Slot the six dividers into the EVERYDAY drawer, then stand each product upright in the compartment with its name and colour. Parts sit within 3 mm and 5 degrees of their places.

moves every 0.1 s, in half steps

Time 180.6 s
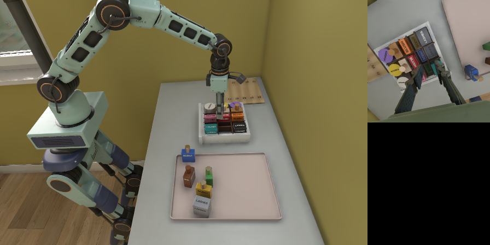C541 R519655445501600500477501403035e444543431

R462506379500504502500
R461506377500506502500
R462504379500506500500
R464504379500506500500
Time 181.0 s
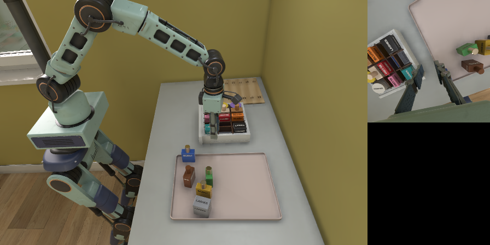C541 R511656418501600501474501404035e437538417

R464506379
R461506377498504500500
R462506379500506500500
R462504379
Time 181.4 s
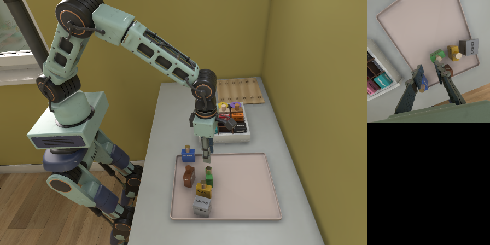C541 R502657391501600501470501405035e431538406

R465506384498504502500
R470506402e482512455
R479504431e485510464
R489500463e491504483
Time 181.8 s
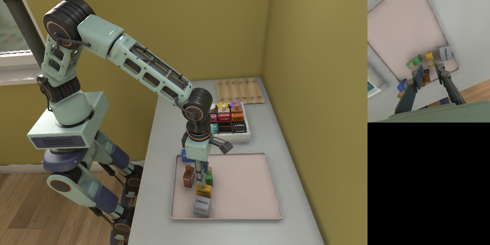C541 R496658372500600501469501405035e427540396

R496500491e498500498
Re500498502
hold
R502504500
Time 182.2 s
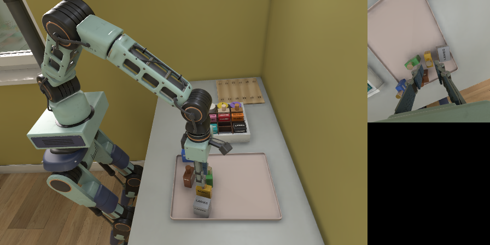C541 R496658371500600500469500405035e427540396

R504522499
R506540499
R504542499
R500532500500500498500
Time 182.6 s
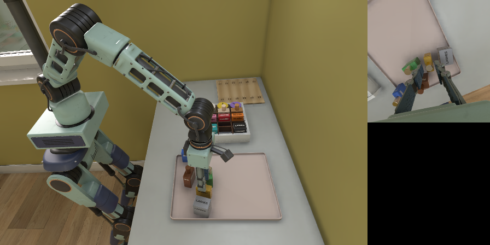C541 R497666371500600500469500405035e430543395

R498516500
R500504500
hold
hold
R500500500500500500482
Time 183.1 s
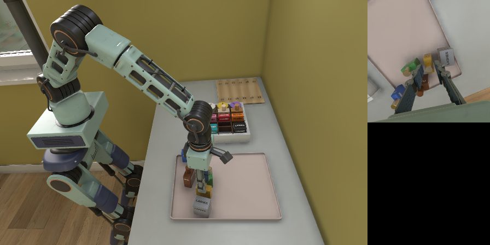C541 R497667371501600500469500405034e430544394

hold
hold
hold
hold
hold
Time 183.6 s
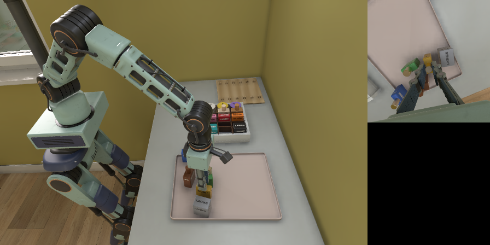C541 R497667371501600500469500405020e430544394

R500470500500500500495
R500438502
R506408511500498500500
R515396526500496500500
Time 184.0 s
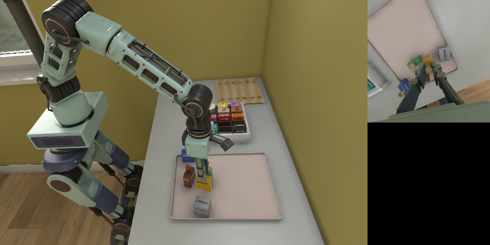C541 R498652373501600500470500405019e427539397

R531406557500494500500
R544430585500490502500
R555456600500488502500
R560474607500488500500
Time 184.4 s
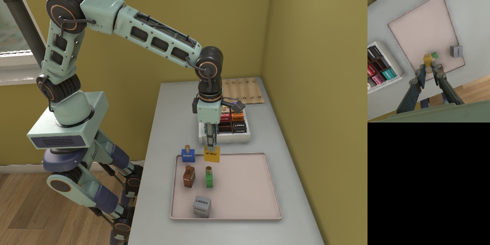C541 R508639392501600500477500403019e427534406

R561488611500488500500
R559498609500488500500
R559502609502488498500
R559504609502486498500
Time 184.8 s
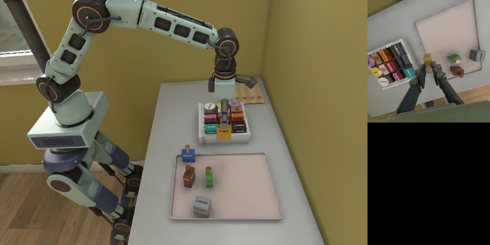C541 R521638416501600500486500401019e436538415

R561506609502486500500e547540536
R560506607500488500500e550546540
R561506611500490498500
R558506607500492498500
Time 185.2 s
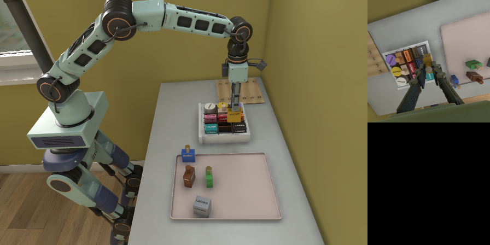C541 R534639440500600500495500400019e448548425

R547506589502494498500
R535504561502496498500
R518500529
hold
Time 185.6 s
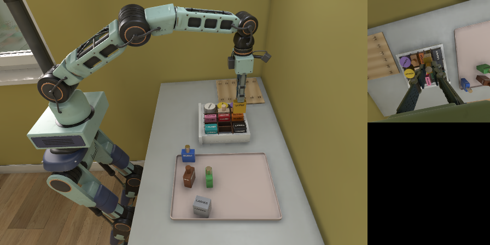C541 R540640452501600500498501400019e455557434

hold
hold
R502528502
R502558502
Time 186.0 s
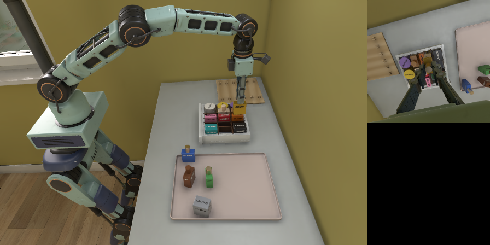C541 R540644452501600501498501400019e455558434

R502574502
R500568502
R498556500
R498546500
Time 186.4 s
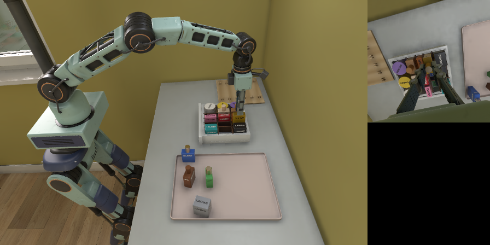C541 R541658452501600501498501400019e457563434

R500538500
R500532500
R500520500
hold
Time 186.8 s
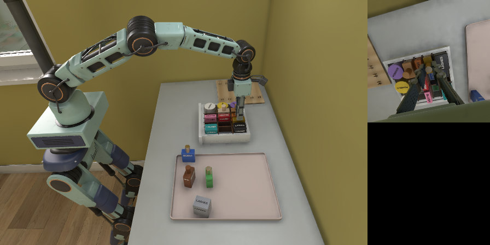C541 R541664452501600501498501400019e459566434

hold
R500504500
R498508498500500502510
R498506498500498502507
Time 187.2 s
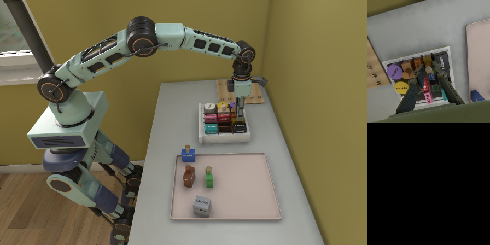C541 R540665452500600501498501400026e459566434

hold
hold
R500496500
R500476500
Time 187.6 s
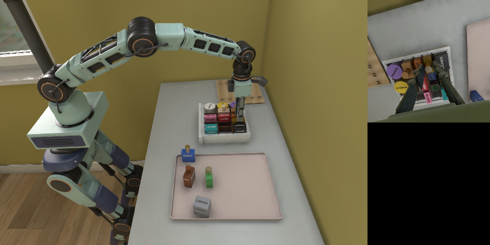C541 R540664452500600501498501400027e459566434

R497456496500502500500
R487454474
R474468446500504500528
R463484417500508500500
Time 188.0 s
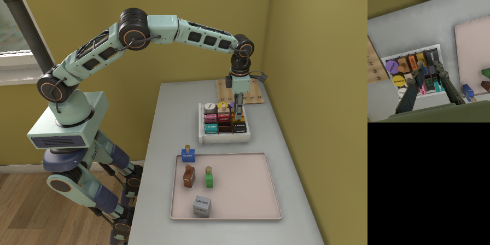C541 R537656444501600501496501400033e455559430

R453496401500510500500e465456439
R448502394500510500500e462460436
R448504392500512502500
R448502394500512502500
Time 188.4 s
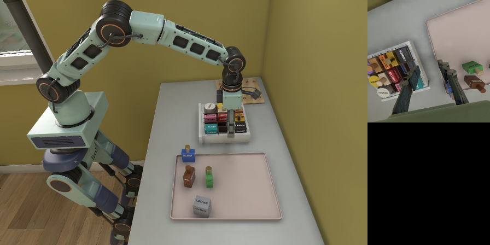C541 R526656421501600501487501401055e447549417

R448502394500512502500
R446502392498514500500
R448504396498514500500
R448502394500514502500
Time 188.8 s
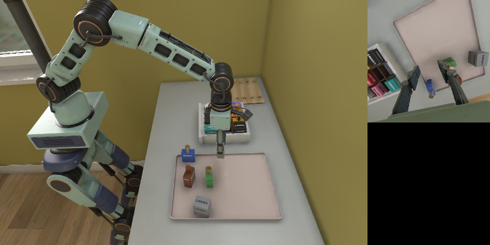C541 R514657397501600500477501403055e438544408

R450502391500514502500
R448502392500512500500
R448502396500512500500e467498453
R448504394498510500500e469502453
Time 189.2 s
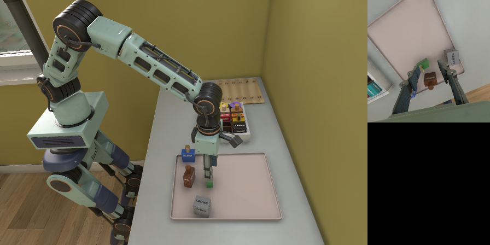C541 R503657373501600501468501405055e431542398

R451504397498508500500
R461502420500506502500
R471500442500504502500
R486500470
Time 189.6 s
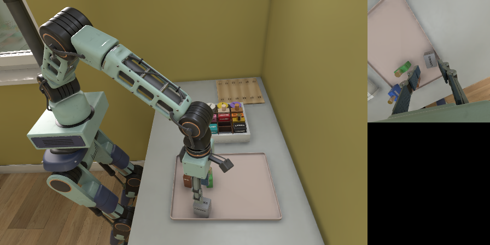C541 R495658357500600501464501407055e426544390

R496500489
hold
hold
R500522502
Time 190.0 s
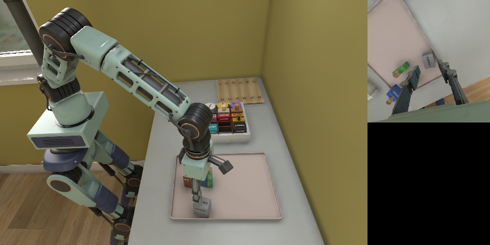C541 R495658357500600500464501407055e426544389

R500546502500502498500
R500558500
R500554500
R500544500
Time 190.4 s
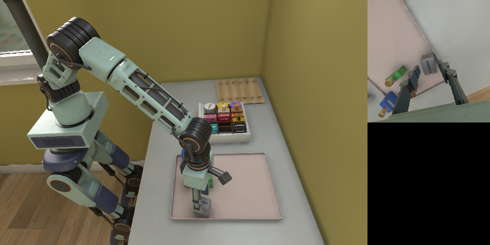C541 R495670357501600501464501407055e429549387

R500530500
R500516500
hold
hold
hold
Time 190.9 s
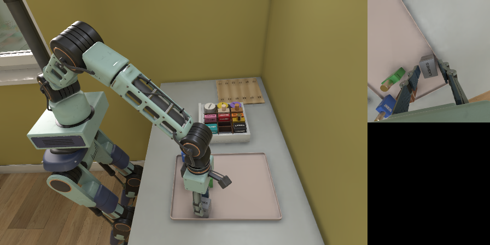C541 R495673357501600501464501407055e430551387

R500498500500500500483
hold
R500500500
hold
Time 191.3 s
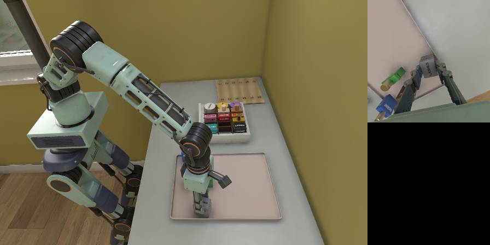C541 R495673357501600501464501407039e430551387

hold
hold
R500500500500500500497
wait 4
R500476502
R503446508500498500500
R509420527498494500500
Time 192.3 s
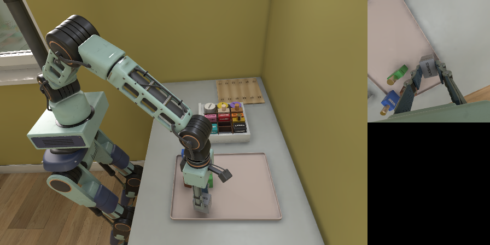C541 R495665358501600500465501406039e429548388

R517412550498492500500
R526422577500490502500
R533438594500490502500e498470543
R537458605500490502500
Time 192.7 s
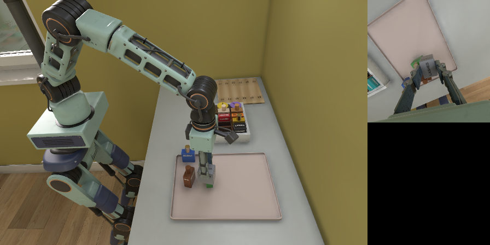C541 R501649376501600500472500404039e427539398

R538470607500488500500
R541482611502488500500
R541488614502486500500
R539496611500486500500
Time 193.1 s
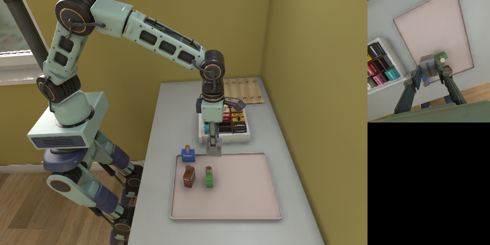C541 R510646400501600500481500402039e431536408

R541500612500488500500
R541502614502490500500
R541502614502488500500
R541502611500490500500
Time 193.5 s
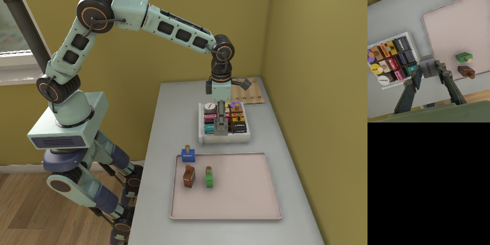C541 R519646426500600500490500400039e438539418

R538504607500492500500e536526540
R533504590500494500500
R523502559502496500500
R512500530
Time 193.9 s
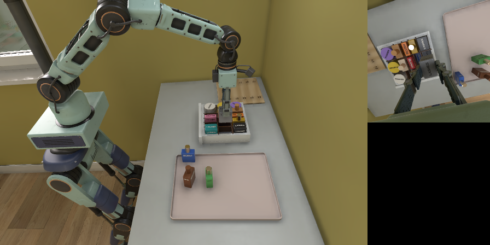C541 R525647443500600500494500400039e445544426

hold
hold
hold
R500528500500500498500
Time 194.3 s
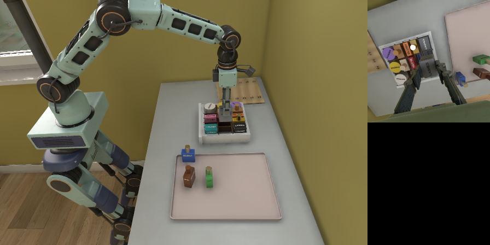C541 R525647443500600501494501400039e445545426

R500558500
R500570500
R500566500
R500554498
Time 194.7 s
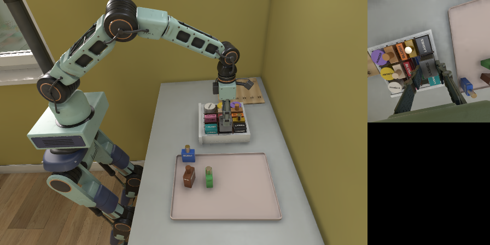C541 R525662443500600500494500400039e449550426

R500546498
R500538500
R500532500
R500518500
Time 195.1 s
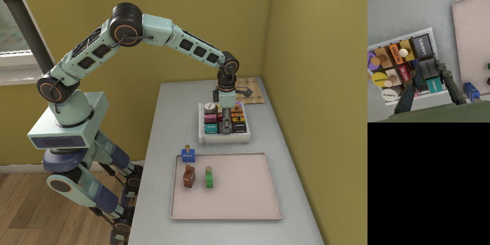C541 R525670443501600500494500400039e451554426

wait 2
R500500500
hold
R500504498
R500508498498500500510
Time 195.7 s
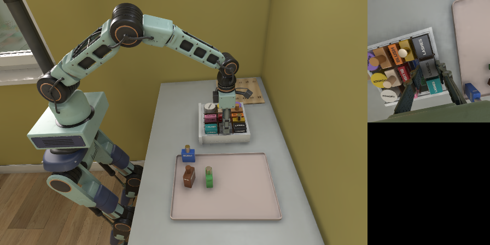C541 R525670443501600500494501400039e452554426

hold
hold
hold
R498496500
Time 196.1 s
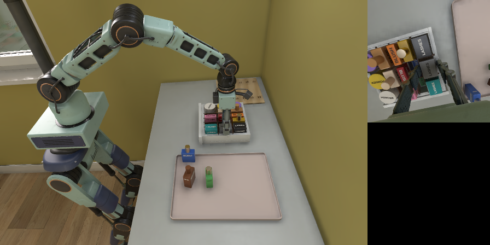C541 R525671443501600500494500400050e452554427

R498474500
R495450495502498500500
R481440473500492500500
R461446444500486500484e458452459
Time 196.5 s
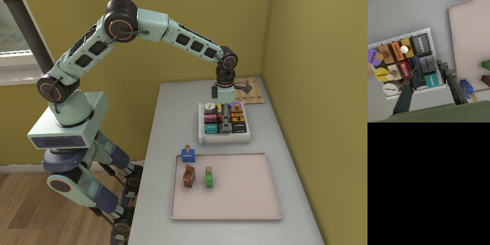C541 R523662440501600500497500400050e448549425

R445464423500478500500
R434484408500474502500
R427496402500472502500
R429500403500470502500
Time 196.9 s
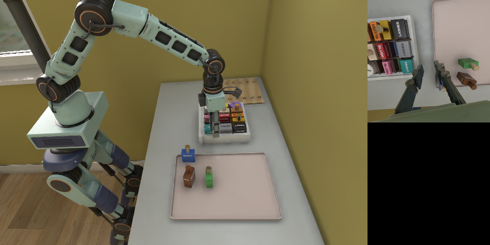C541 R510657421501600500515500401034e436539413

R429502401500468502500
R431502401500470502500
R429502403500474502500
R432502407500478500500
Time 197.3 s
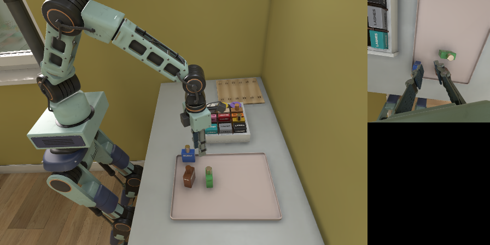C541 R494658399501600500537500407034e424534402

R446502425500484500500
R462500448498490500500e471496475
R481500473498494502500e485500484
R494500491
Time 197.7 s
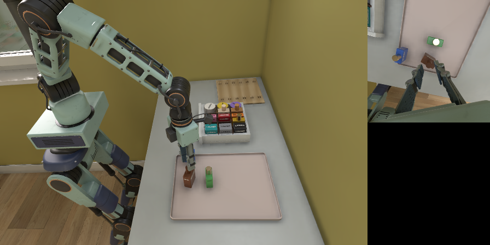C541 R485658387501600500545500411034e417532396

hold
hold
R500518500
R500536500
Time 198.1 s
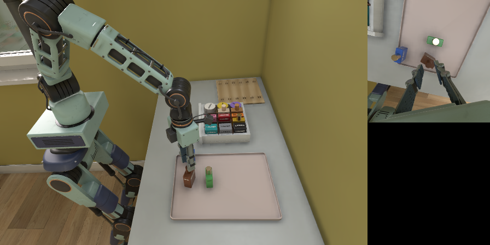C541 R485659387501600500545500411034e418533396

R500540500
R498530500
R498514502
hold
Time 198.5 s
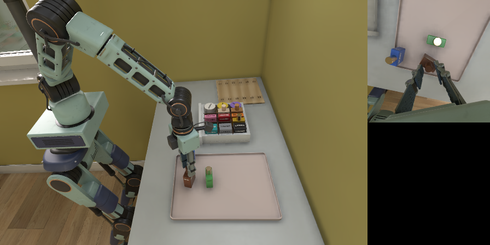C541 R485666387500600500545500411034e421536395

R500500500
hold
R500500500500502500483
hold
hold
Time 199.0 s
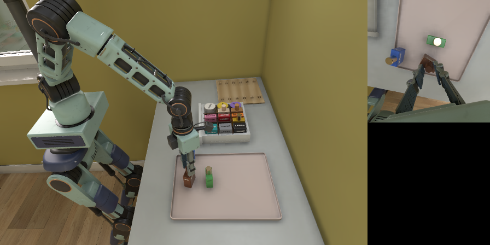C541 R485666387500600500545500410024e421536395

hold
hold
hold
R500476500500504500495
R501448506500508500500
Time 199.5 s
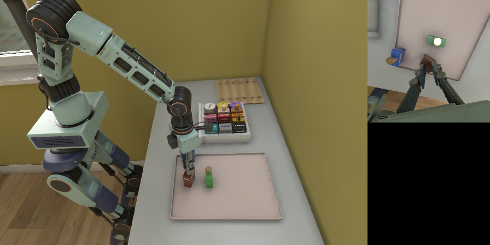C541 R485664387500600500543500410020e420535396

R509422525500518500500
R517412546500528500500
R523420569500536500500
R528436586500542500500
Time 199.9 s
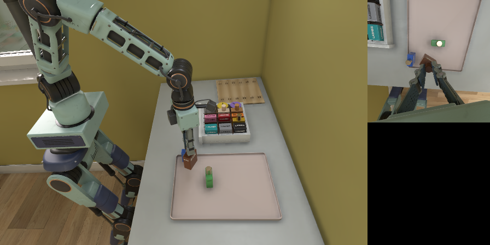C541 R488646397501600500525500403019e415527406

R532456598500546502500
R536468605500550500500
R536480607500550500500
R536486609500552500500e528506540
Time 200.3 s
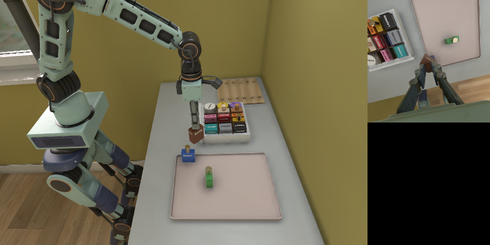C541 R495639419500600500488500401019e419525418

R536494607500552500500
R536498609502550498500
R536502609502548498500
R536502607502546498500
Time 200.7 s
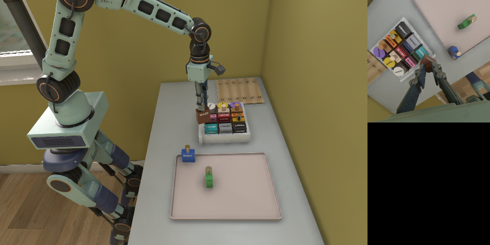C541 R503638444500600500452500412019e427528427

R536502605500540500500
R535500603500534500500
R527502582502524498500
R519500560502514498500
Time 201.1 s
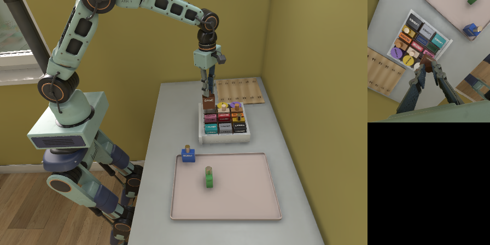C541 R510639465500600500431500427019e435533438

R509500529502506498500
hold
hold
hold
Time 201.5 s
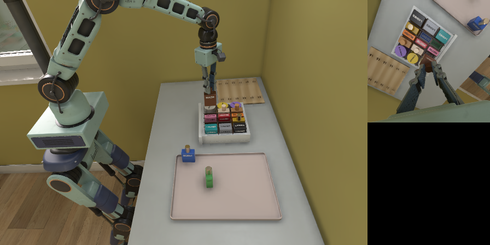C541 R512639469501600500429501429019e436534440

R498528500
R498558500500502502500
R498570500
R500564498e524522496
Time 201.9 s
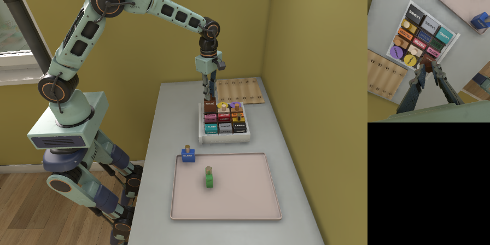C541 R511649469500600500429500430019e439537441

R498554500
R500546500
R500540500
R500534500
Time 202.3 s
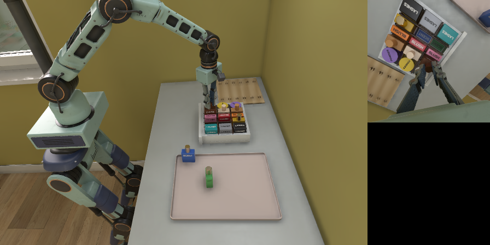C541 R511660469500600500429500430019e443542440

R500518500
hold
hold
R498504500
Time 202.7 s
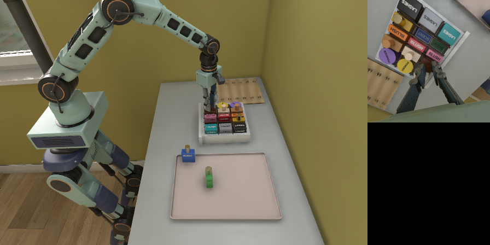C541 R511662469500600501429500430019e444543441

R498508500500498498510
hold
R500502500
hold
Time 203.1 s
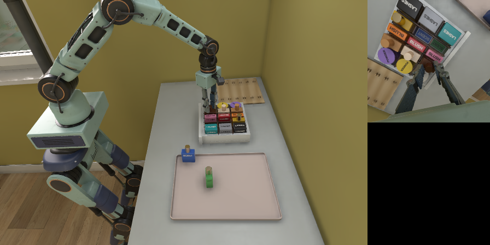C541 R511663469501600500429501429030e444543441

R500496500
R500478500
R497458496
R490456477500496500500
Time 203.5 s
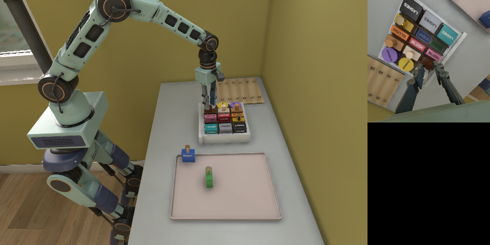C541 R511657468501600500430501429030e442540440

R478468455500490500505
R466488427500484502500
R456502406500478502500
R451510399500474500500
